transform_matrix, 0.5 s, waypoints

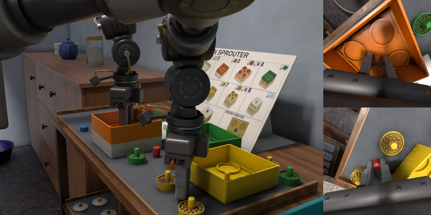R 415 -353 33, 0 1 -100, 71 71 0, 18. L 432 -34 64, 0 0 -100, 71 70 0, 25. Camera 99 -833 341, 47 85 -24, 88 -48 1
right matrix: -0.708 0.706 0.001 0.415 0.706 0.708 0.006 -0.353 0.004 0.005 -1.000 0.033; gripper: 0.018
left matrix: -0.705 0.710 -0.002 0.432 0.710 0.705 0.002 -0.034 0.003 0.000 -1.000 0.064; gripper: 0.025

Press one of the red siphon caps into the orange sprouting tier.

right matrix: -0.702 0.712 0.000 0.417 0.712 0.702 0.007 -0.340 0.005 0.005 -1.000 0.058; gripper: 0.000
left matrix: -0.693 0.721 -0.002 0.433 0.721 0.693 0.002 -0.027 0.003 0.000 -1.000 0.090
